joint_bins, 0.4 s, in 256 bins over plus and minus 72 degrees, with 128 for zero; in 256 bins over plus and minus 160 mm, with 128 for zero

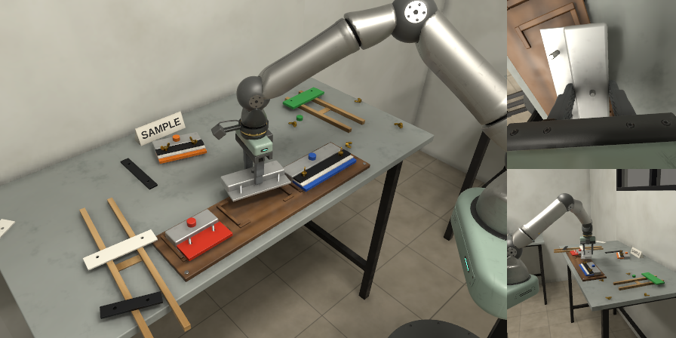R joints 32 50 42 85 -37 59 -17, 631 -62 73, 0 0 -100, 59 -81 0, 47. Torso joints 534. Camera 481 813 768, 13 -78 -61, -99 -17 0

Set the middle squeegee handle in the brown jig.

125 131 131 130 123 126 114 85 128
